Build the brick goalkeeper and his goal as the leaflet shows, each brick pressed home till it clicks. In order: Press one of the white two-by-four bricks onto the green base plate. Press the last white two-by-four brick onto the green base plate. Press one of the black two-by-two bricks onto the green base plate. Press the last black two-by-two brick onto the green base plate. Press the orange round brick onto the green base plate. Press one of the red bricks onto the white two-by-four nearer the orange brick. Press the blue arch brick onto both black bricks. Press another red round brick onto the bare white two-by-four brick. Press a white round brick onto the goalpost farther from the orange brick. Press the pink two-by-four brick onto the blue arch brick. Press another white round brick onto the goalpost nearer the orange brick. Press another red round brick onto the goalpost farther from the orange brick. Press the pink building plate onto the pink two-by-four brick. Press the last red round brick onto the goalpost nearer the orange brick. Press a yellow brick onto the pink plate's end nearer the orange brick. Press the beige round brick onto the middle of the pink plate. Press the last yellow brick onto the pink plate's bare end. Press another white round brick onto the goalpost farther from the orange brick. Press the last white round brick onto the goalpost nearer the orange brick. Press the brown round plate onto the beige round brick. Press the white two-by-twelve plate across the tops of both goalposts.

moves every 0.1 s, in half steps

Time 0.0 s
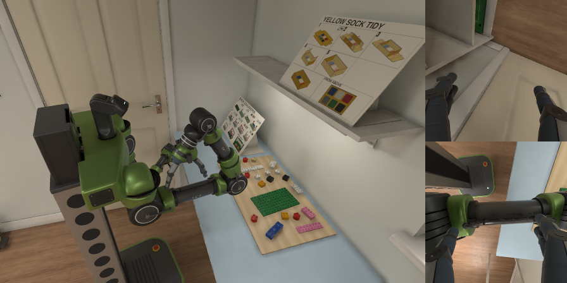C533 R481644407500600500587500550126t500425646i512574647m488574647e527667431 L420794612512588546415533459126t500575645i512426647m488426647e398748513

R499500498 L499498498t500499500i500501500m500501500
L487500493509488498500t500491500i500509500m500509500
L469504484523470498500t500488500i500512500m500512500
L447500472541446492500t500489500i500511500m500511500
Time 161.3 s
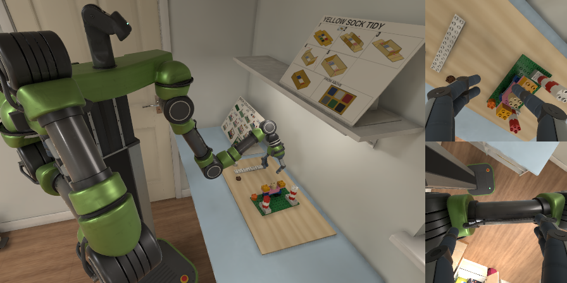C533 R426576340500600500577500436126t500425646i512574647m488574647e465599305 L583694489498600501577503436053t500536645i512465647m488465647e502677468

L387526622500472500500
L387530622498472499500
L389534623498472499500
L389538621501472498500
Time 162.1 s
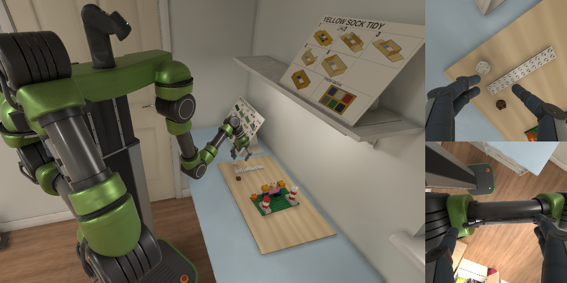C533 R426576340500600500577500436126t500425646i512574647m488574647e465599305 L547709529500600499593499464053t500536645i512465647m488465647e482682472

L454552550502490501500
L474544527502494501500
L488530511
hold
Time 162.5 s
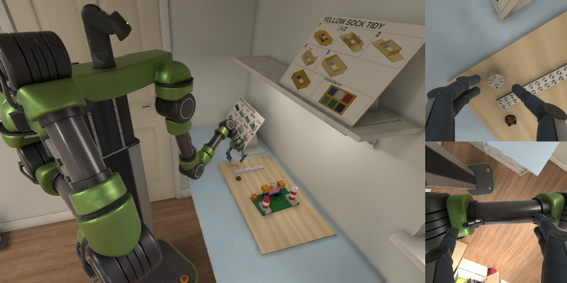C533 R426576340500600500577500436126t500425646i512574647m488574647e465599305 L543716534500600500594500467053t500536645i512465647m488465647e479682471

hold
hold
hold
L500512500t500495500i500505500m500505500
L500526500
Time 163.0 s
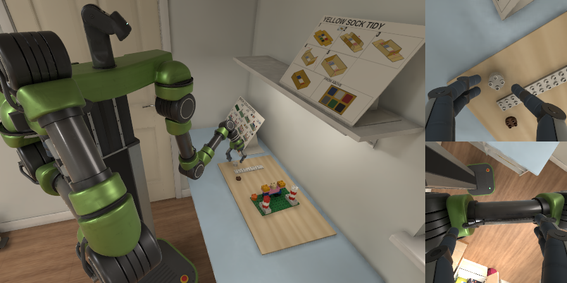C533 R426576340500600500577500436126t500425646i512574647m488574647e465599305 L542716534500600500594500467052t500535645i512466647m488466647e479682471

L498534499t500495500i500505500m500505500
L498530499t500496500i500505500m500505500
L497520501t500496500i500505500m500505500
Lt500496500i500505500m500505500
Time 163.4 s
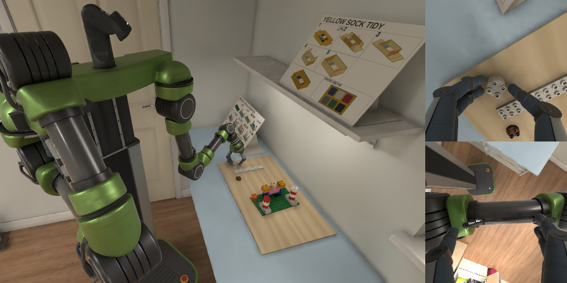C533 R426576340500600500577500436126t500425646i512574647m488574647e465599305 L543722534500600500594500467038t500528645i512473647m488473647e479683470

Lt500496500i500505500m500505500
L498498499t500496500i500505500m500505500
Lt500496500i500505500m500505500
L498494499t500496500i500505500m500505500
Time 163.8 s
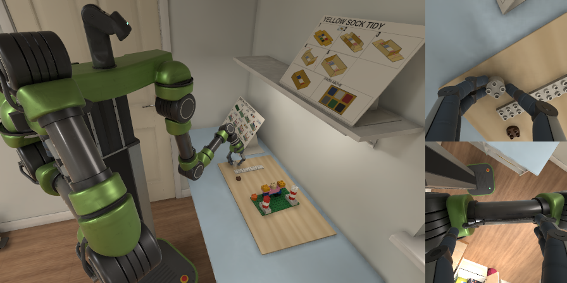C533 R426576340500600500577500436126t500425646i512574647m488574647e465599305 L543722534500600500594500467028t500524645i512479647m488479647e478683470

L499476497t500496500i500505500m500505500
L501452490500502500500t500501500i500501500m500502500
L510430465500504500500t500490497i500508497m500508497
L520418435500508500500t500479492i500515494m500516494
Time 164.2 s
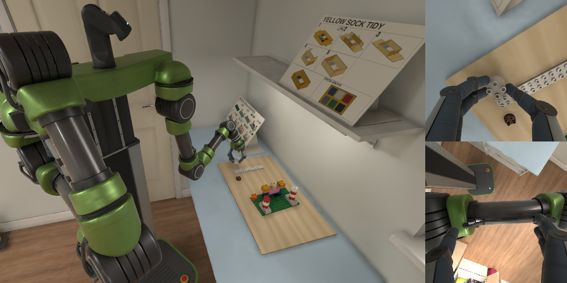C533 R426576340500600500577500436126t500425646i512574647m488574647e465599305 L544714531500600500594500466024t500522645i512481646m488481647e479683470

L531420401499510502500t500472487i500521491m500521491
L539428378499514502500m500521491
L542440364499514502500t500474488i500522491m500522491
L544448359499516502500
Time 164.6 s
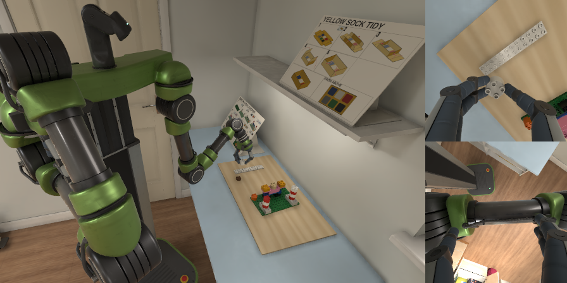C533 R426576340500600500577500436126t500425646i512574647m488574647e465599305 L551702510499600501591502459022t500520644i512481646m488481646e479683465

L544456357499516502500
L547462355499516502500
L547470353500516500500
L547474353500516500500
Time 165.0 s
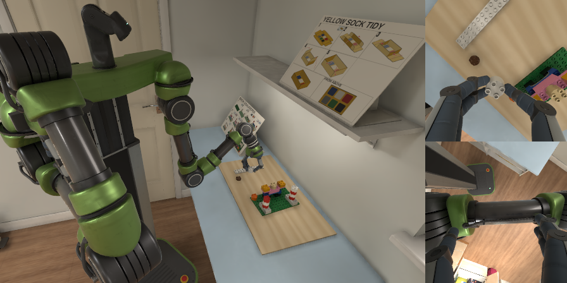C533 R426576340500600500577500436126t500425646i512574647m488574647e465599305 L559696485498600502586503450022t500520644i512481646m488481646e479684460

L548480352500516500500
L547484353499516502500
L546490359499516502500
L542498371499514502500
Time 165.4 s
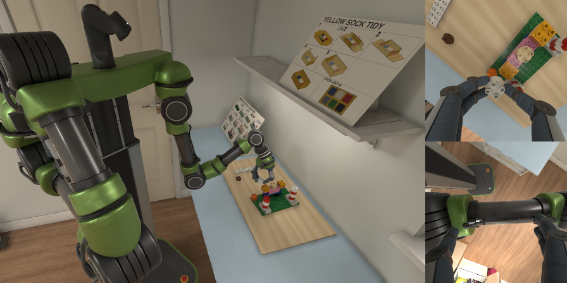C533 R426576340500600500577500436126t500425646i512574647m488574647e465599305 L568693459496600503581505442022t500520644i512481646m488481646e483683457

L535508391498512499500
L527514414498510499500
L516522446
L508526471
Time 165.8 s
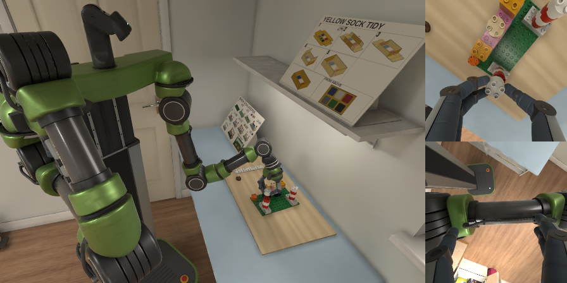C533 R426576340500600500577500436126t500425646i512574647m488574647e465599305 L573696445496600503578505437022t500520644i512481646m488481646e486683454

L501522490
hold
hold
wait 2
L498504499500502500500
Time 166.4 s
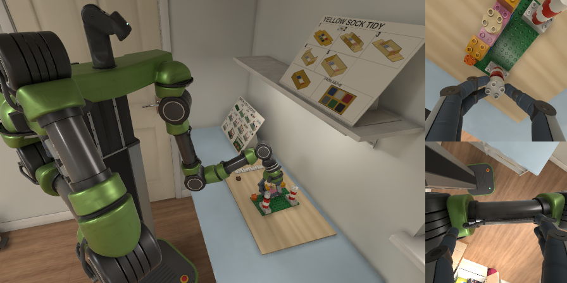C533 R426576340500600500577500436126t500425646i512574647m488574647e465599305 L573699444496600503578505437022t500520644i512481646m488481647e485683454

L498510499
L497512501t500475489m500523490
L499510502
L499506502
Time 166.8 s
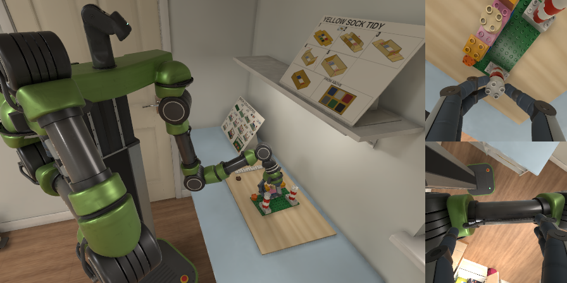C533 R426576340500600500577500436126t500425646i512574647m488574647e465599305 L573701444496600503577505437022t500520644i512481646m488481646e484683454

L498508499
L498512499
L497518501
L497522501
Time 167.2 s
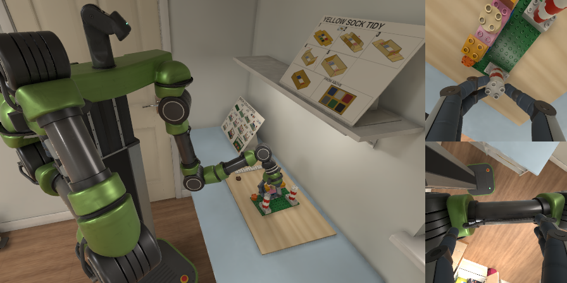C533 R426576340500600500577500436126t500425646i512574647m488574647e465599305 L573702444497600503577504437022t500520644i512481646m488481646e484683454

L497522501
L497520501
hold
L497510501499500502500
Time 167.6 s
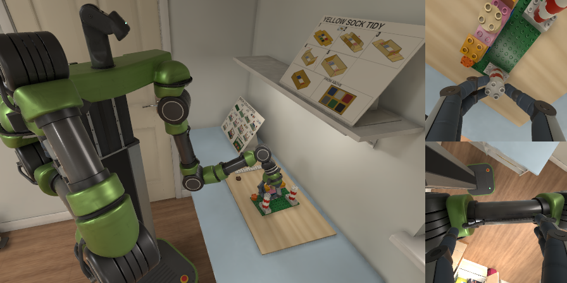C533 R426576340500600500577500436126t500425646i512574647m488574647e465599305 L573702444497600503577504437021t500520644i512481646m488481646e483683454

L497500501
L497500501
L497500501
hold
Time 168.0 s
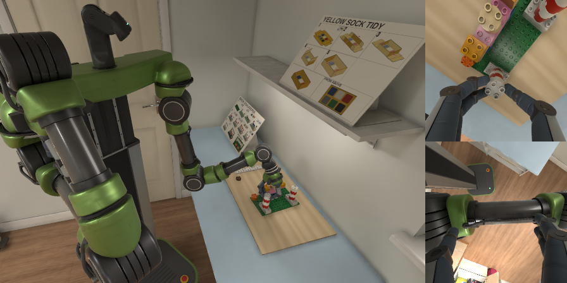C533 R426576340500600500577500436126t500425646i512574647m488574647e465599305 L573702444496600503577505437021t500520644i512481646m488481646e484683454

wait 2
Lt500479491i500517493m500517493
Lt500488497i500511498m500511498
Lt500507505i500488505m500488505
Lt500534506i500461504m500461504
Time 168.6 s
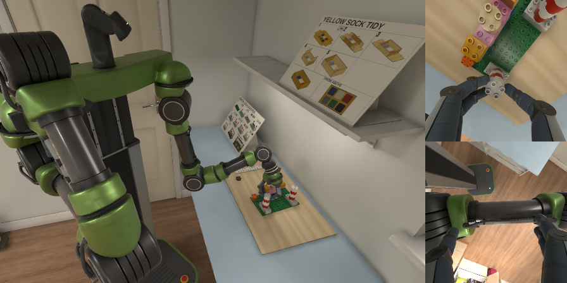C533 R426576340500600500577500436126t500425646i512574647m488574647e465599305 L573702444497600503577504437025t500521646i512479648m488479648e484683454

Lt500546502i500452500m500452500
Lt500543497i500460496m500465498
Lt500525495i500477495m500477495
Lt500512497
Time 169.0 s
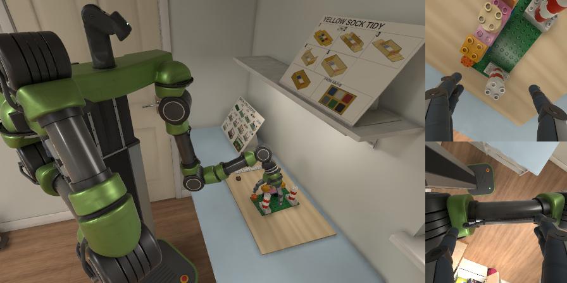C533 R426576340500600500577500436126t500425646i512574647m488574647e465599305 L573702444496600503577505437116t500567648i512433649m488435650e484683454

Lt500505498
L498496499t500497499i500503499m500502499
L497488501t500489500i500511500m500511500
L496478505500498500500t500488500i500511500m500511500
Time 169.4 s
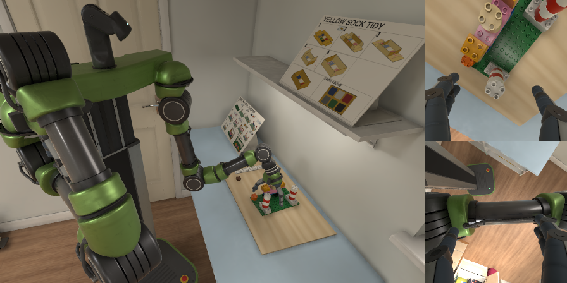C533 R426576340500600500577500436126t500425646i512574647m488574647e465599305 L573702444496600503577505437125t500572646i512430647m488430647e484683454

L495472509500496500500t500489499i500511499m500510499
L490472516498494499500t500489499i500511499m500510499
L485474526498488499500t500489500i500511500m500510500
L478478539498482499500t500488500i500513500m500512500
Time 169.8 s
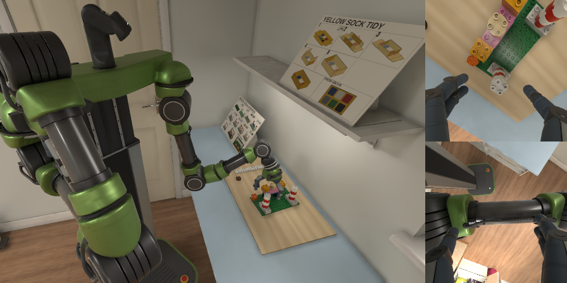C533 R426576340500600500577500436126t500425646i512574647m488574647e465599305 L572697447497600502580504440091t500555645i512447646m488446647e484683454

L473480550501476498500t500487496i500513496m500512498
L469486559501472498500t500488492i500512492m500511494
L465490566501470498500t500486485i500513485m500513487
L463496572500468500500t500489488i500510488m500512486
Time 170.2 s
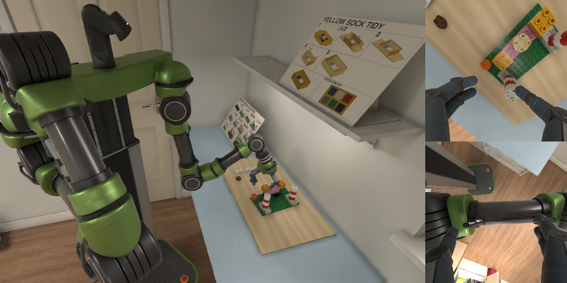C533 R426576340500600500577500436126t500425646i512574647m488574647e465599305 L568695455497600501587503451062t500540640i512462641m488460643e480684455

L462500576500466500500t500498500i500501500m500502500
L461504578501464498500t500492497i500505499m500505499
L461508578501464498500t500500499i500500499m500499499
L460510575501464498500t500492495i500506496m500507495
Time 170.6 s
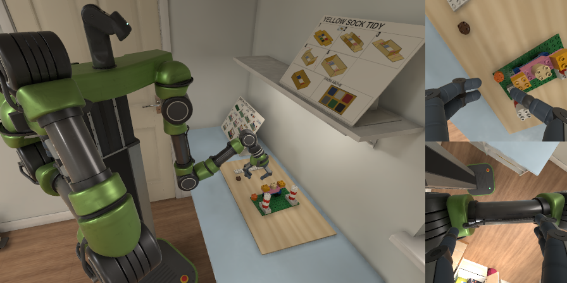C533 R426576340500600500577500436126t500425646i512574647m488574647e465599305 L561695470498600500596502473043t500530632i512470633m488469635e474685455

L460514575501464498500t500485490i500512493m500513491
L460518575501464498500t500502498i500500498m500501497
L462524574501466498500t500507501
L463526572501466498500i500493502
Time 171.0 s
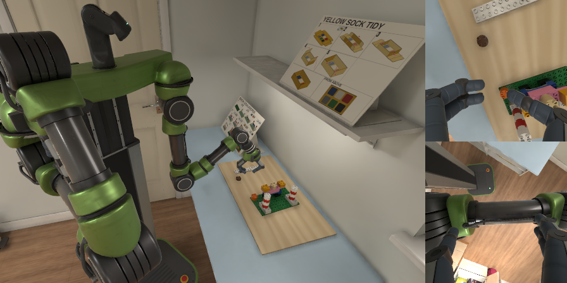C533 R426576340500600500577500436126t500425646i512574647m488574647e465599305 L554698483499600499600501494037t500527628i512473630m488473630e468685454

L464530568502468501500
L466532564502470501500
L470536557502474501500
L474538550501478498500
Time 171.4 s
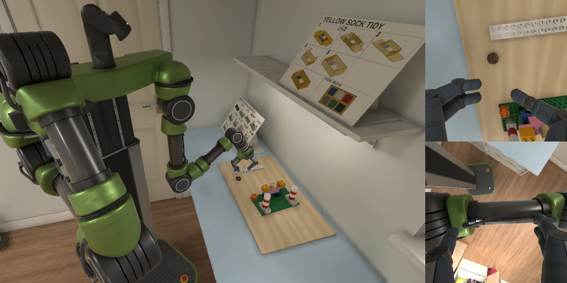C533 R426576340500600500577500436126t500425646i512574647m488574647e465599305 L548704494499600499599501513043t500531629i512470631m488471630e464685452

L480538542501482498500
L482538534503484499500
L486536523502488501500
L490532516
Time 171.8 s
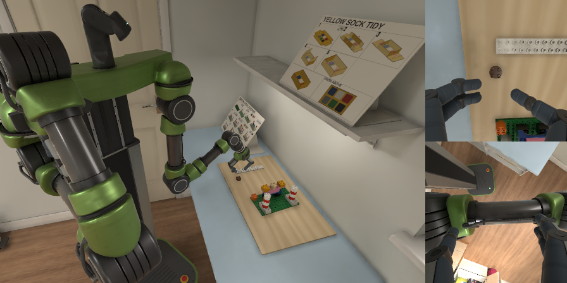C533 R426576340500600500577500436126t500425646i512574647m488574647e465599305 L545711500500600500597500523043t500531629i512470631m488471630e462684450

L495526509501496498500
L496524505
L497528501
L497534501500500500500
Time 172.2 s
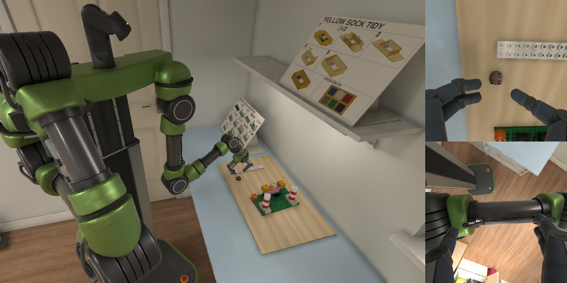C533 R426576340500600500577500436126t500425646i512574647m488574647e465599305 L545716502500600500597500524043t500531629i512470631m488471630e461684448

L498536499
L497530501
L498518499
L497508501
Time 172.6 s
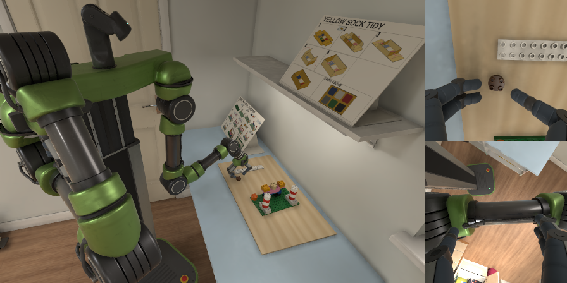C533 R426576340500600500577500436126t500425646i512574647m488574647e465599305 L545721502500600500597500524043t500531629i512470631m488471630e460684448

hold
hold
hold
L500510500i500501500
L500522500t500495499i500504499m500504499
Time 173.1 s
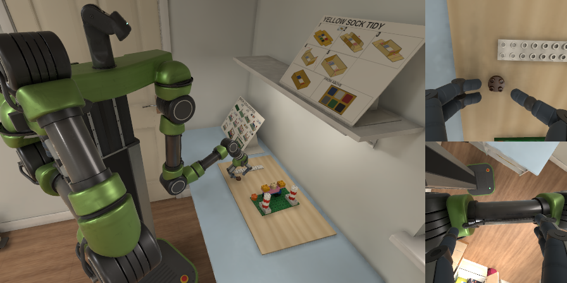C533 R426576340500600500577500436126t500425646i512574647m488574647e465599305 L545722502500600500597500524043t500531629i512470631m488471630e459684447

L500532500t500497500i500503500m500503500
L499534502t500495499i500504499m500504499
L497524501t500489495i500509497m500509497
L497512501t500498500i500502500m500501500
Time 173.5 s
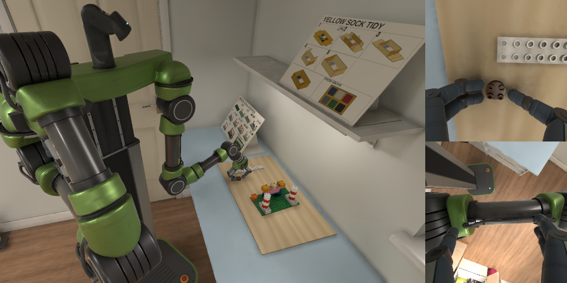C533 R426576340500600500577500436126t500425646i512574647m488574647e465599305 L545728502500600500597500524031t500524627i512476629m488476629e459684447

Lt500494498i500505499m500505499
Lt500505503i500497502m500497502
Lt500506504
Lt500507504
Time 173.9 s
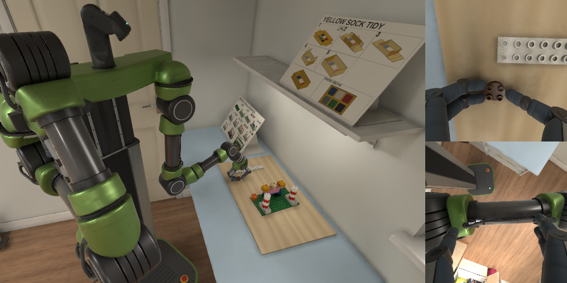C533 R426576340500600500577500436126t500425646i512574647m488574647e465599305 L545728502500600500597500524030t500523628i512476630m488476630e459684447

Lt500507504i500498501
L500500500t500497501i500505500m500505500
L499496502i500505500m500505500
L499494502t500496500i500505500m500505500
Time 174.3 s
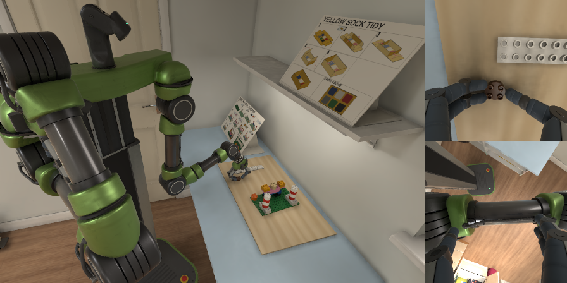C533 R426576340500600500577500436126t500425646i512574647m488574647e465599305 L545727502500600500597500524026t500522629i512479631m488479630e459684447

Lt500495500i500505500m500505500
Lt500499500i500501500m500501500
Lt500498499i500501499m500501499
Lt500498498i500502499m500501499
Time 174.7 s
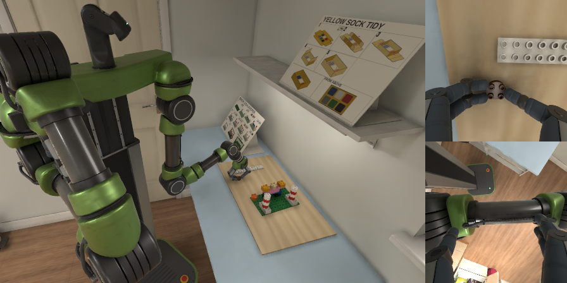C533 R426576340500600500577500436126t500425646i512574647m488574647e465599305 L545727502500600500597500524023t500520629i512481631m488481630e459684447

Lt500496498i500503499m500503499
hold
hold
hold
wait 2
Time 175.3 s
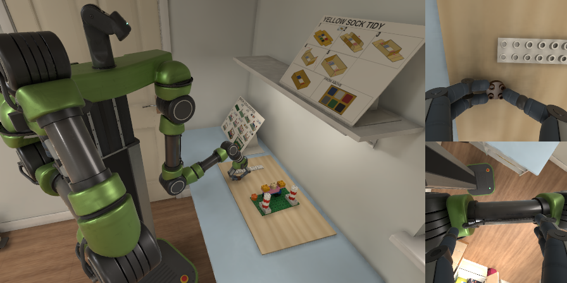C533 R426576340500600500577500436126t500425646i512574647m488574647e465599305 L545727502500600500597500524019t500518628i512482630m488482630e459684447

L498498499
hold
L500496500
L499494502
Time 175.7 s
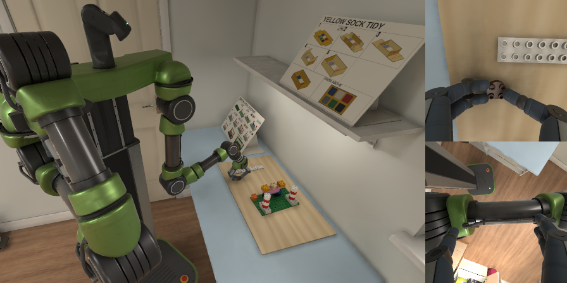C533 R426576340500600500577500436126t500425646i512574647m488574647e465599305 L545726501500600500597500524019t500518628i512482630m488482630e459684447

L499492502
L497492501
L498490499t500497499
L498488499
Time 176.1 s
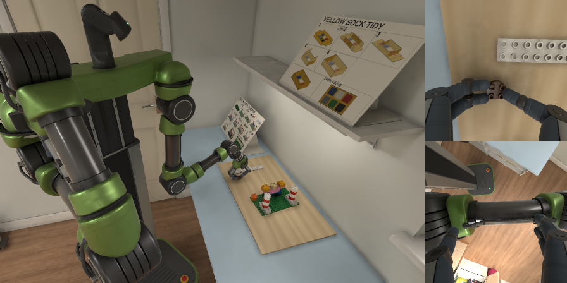C533 R426576340500600500577500436126t500425646i512574647m488574647e465599305 L545725502500600500597500524019t500518628i512482630m488482630e459684447

L498486499
L500476500500502500500i500502499
L503458497500506500500
L517438487500518500500
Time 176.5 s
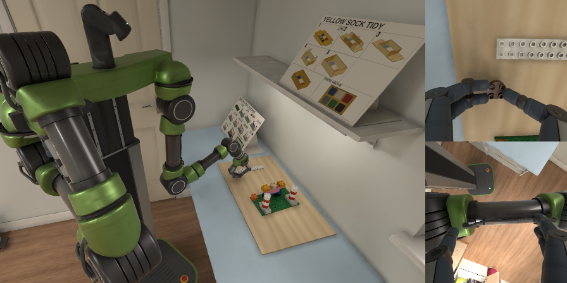C533 R426576340500600500577500436126t500425646i512574647m488574647e465599305 L545721501500600500597500523019t500518628i512482630m488482630e460684448

L536422470501538498500
L556418452501560498500
L572426438499576497500
L581440430499584497500
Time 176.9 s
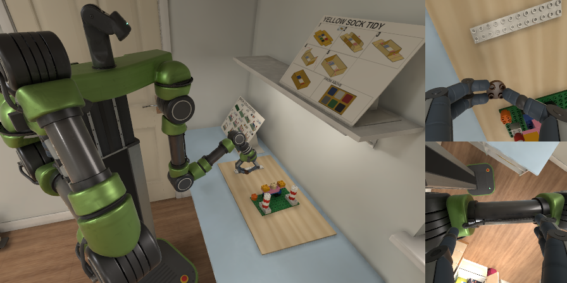C533 R426576340500600500577500436126t500425646i512574647m488574647e465599305 L555707492501600501599499487019t500518628i512482630m488482630e467685453

L586452426497590495500
L587462424497592495500
L587468424495592496500
L584474425495590496500
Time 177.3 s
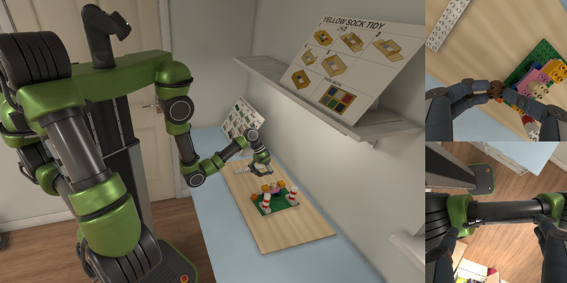C533 R426576340500600500577500436126t500425646i512574647m488574647e465599305 L569701481503600499582497442019t500518628i512482630m488482630e482683460

L581482430494584498500
L569488439496574499500
L557494450496560499500
L539504465497544497500
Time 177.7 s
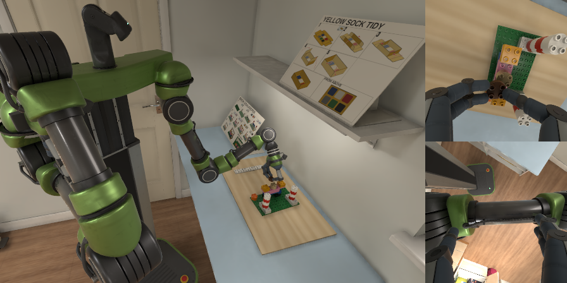C533 R426576340500600500577500436126t500425646i512574647m488574647e465599305 L583699469502600495544495410019t500518628i512482630m488482630e498679463

L524514479497526497500
L510516489498514499500
L501510496
hold
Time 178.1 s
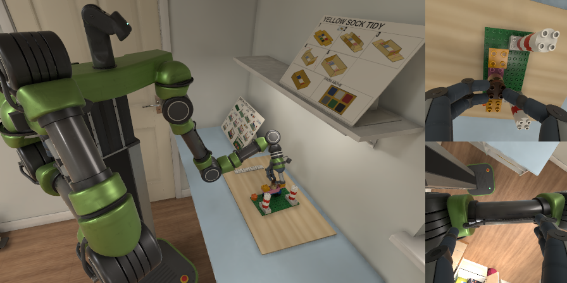C533 R426576340500600500577500436126t500425646i512574647m488574647e465599305 L586701467502600494535494407019t500518628i512482630m488482630e501678464

hold
hold
hold
L497500501494498498500
L497502501487498494500
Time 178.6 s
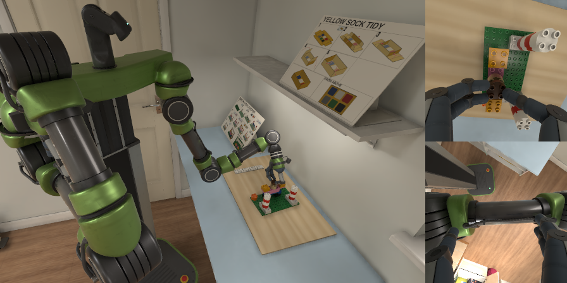C533 R426576340500600500577500436126t500425646i512574647m488574647e465599305 L586702467503600493536492407019t500518628i512482630m488482630e501678464

L497504501482498492500t500497498i500501500
L497502501482500492500
L497502501487500496500
L498504499
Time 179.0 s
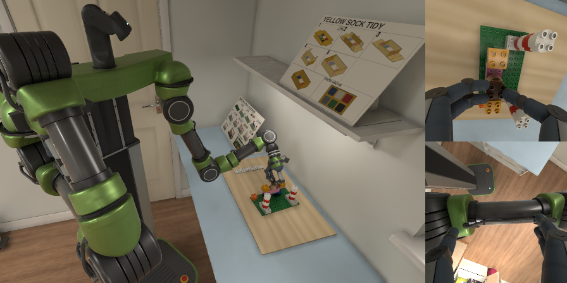C533 R426576340500600500577500436126t500425646i512574647m488574647e465599305 L586702467507598483536482408019t500518628i512482630m488482630e499679465

L498506499
L498506499
L498504499
L498504499
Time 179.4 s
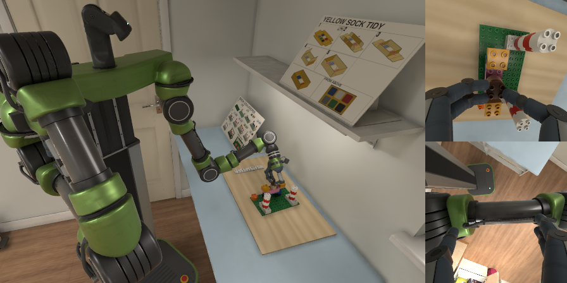C533 R426576340500600500577500436126t500425646i512574647m488574647e465599305 L586704467506598483536481408019t500518628i512482630m488482630e499679465

hold
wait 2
L497498501m500501500
L497496501t500499500i500501500
L497492501t500501500i500499500m500499500
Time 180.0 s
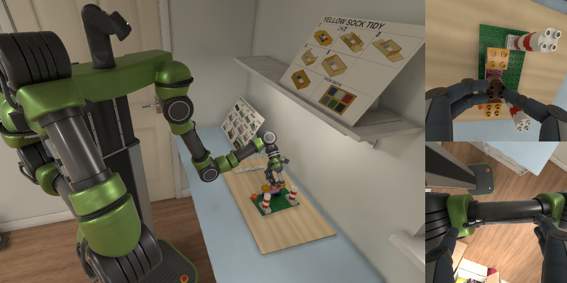C533 R426576340500600500577500436126t500425646i512574647m488574647e465599305 L586704467506598483536482408019t500518628i512482630m488482630e498679465

L498488499t500502500i500498500m500498500
L498484499t500504500i500496500m500496500
L496484499t500505500i500495500m500495500
Lt500507501i500494500m500494500
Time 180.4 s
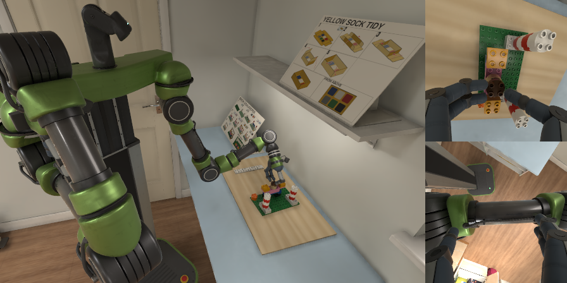C533 R426576340500600500577500436126t500425646i512574647m488574647e465599305 L586702467507598483536481408024t500521628i512479630m488479630e499679465

L497492501i500495500
Lm500497500
hold
Lt500501500
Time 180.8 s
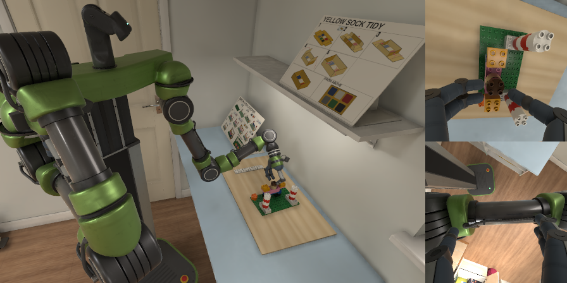C533 R426576340500600500577500436126t500425646i512574647m488574647e465599305 L586701467506598483536481408036t500527629i512474630m488474630e499678465

L498498499504500501500t500496500i500504500m500504500
L499494497519500506500i500505500m500505500
L499490496534502512500t500496500i500505500
L499488496532502511500t500496500i500505500m500505500
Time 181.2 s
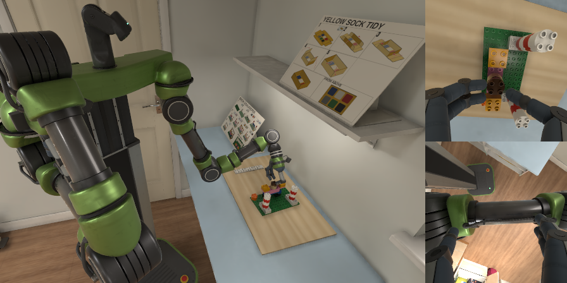C533 R426576340500600500577500436126t500425646i512574647m488574647e465599305 L586700467502600495535494407027t500523629i512478630m488478630e501678464

Lt500496500i500505500m500505500
Lt500496500i500505500m500505500
Lt500496500i500505500m500505500
Lt500496500i500505500m500505500
